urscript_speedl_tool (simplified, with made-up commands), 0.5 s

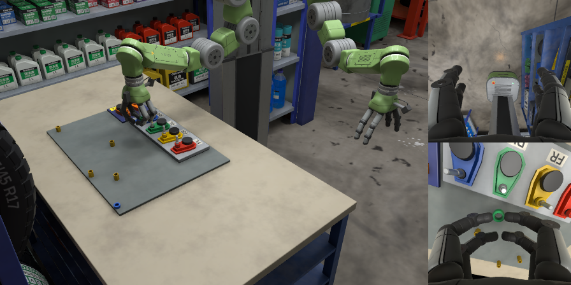R -269 739 1237, -1 100 -1, 85 0 -52, 15, tips 18 -17 131, 18 15 131, -18 10 129, -18 -10 129. L 533 749 1176, 0 100 0, -86 0 -51, 126, tips 18 74 147, 18 -74 147, -18 -74 147, -18 74 147. Base. Camera 826, -1 55 83, 100 1 0

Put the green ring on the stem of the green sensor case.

right: speedl(in_tool([0.044, 0.006, -0.004, -0.01, 0.00, 0.21]), a=5)
right: rq_move(229)
right: set_thumb([0.000, -0.002, 0.000])
right: set_index([0.000, 0.002, 0.001])
right: set_middle([0.000, 0.000, 0.000])
right: set_ring([0.000, -0.002, 0.001])
left: speedl(in_tool([0.000, 0.001, 0.000, 0.00, 0.00, 0.00]), a=5)
left: rq_move(0)
left: set_thumb([0.000, 0.000, 0.000])
left: set_index([0.000, 0.000, 0.000])
left: set_middle([0.000, 0.000, 0.000])
left: set_ring([0.000, 0.000, 0.000])
set_base([0.000, 0.000, 0.000])
